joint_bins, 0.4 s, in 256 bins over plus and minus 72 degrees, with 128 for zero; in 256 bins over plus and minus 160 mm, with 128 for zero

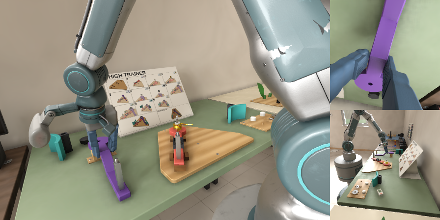R joints -48 19 121 -22 25 49, 403 349 57, 30 9 -95, -30 96 0, 29. Torso joints 20. Base. Camera -110 261 321, 93 -24 -29, -27 -96 -7

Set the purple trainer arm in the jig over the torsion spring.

133 114 122 144 146 102 0 128 128 128 128
